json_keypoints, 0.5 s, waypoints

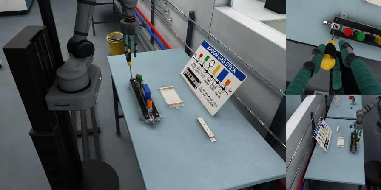R 301 347 220, 0 1 -100, 95 -30 0, 37. Base. Camera 384 -911 846, -1 81 -59, 100 1 0
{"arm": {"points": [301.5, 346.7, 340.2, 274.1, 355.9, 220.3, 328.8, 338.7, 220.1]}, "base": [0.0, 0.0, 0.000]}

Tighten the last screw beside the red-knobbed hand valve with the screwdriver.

{"arm": {"points": [303.2, 343.4, 342.3, 286.5, 327.3, 222.2, 321.1, 361.1, 222.5]}, "base": [0.0, 0.1, 0.000]}
